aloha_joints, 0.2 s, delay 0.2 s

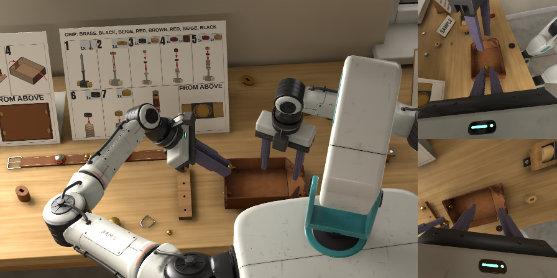R joints 81 13 -83 84 80 -93 101, 479 -17 82, 1 1 -100, -52 -85 -1, 68. L joints 70 47 -77 84 119 -68 -71, 495 118 91, -9 -70 -71, -99 12 0, 13. Torso joints 333. Base. Camera -490 271 1407, 63 -7 -77, -14 -99 -2
[1.226, 0.826, -1.345, 1.467, 2.072, -1.190, -1.236, 0.10, 1.413, 0.234, -1.443, 1.462, 1.403, -1.631, 1.759, 0.53, 0.333, 0.000, 0.000, 0.000]

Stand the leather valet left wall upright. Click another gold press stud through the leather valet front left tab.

[1.165, 0.675, -1.405, 1.479, 1.964, -1.020, -1.134, 0.00, 1.396, 0.428, -1.440, 1.629, 1.425, -1.534, 0.997, 0.53, 0.334, 0.000, 0.000, 0.000]
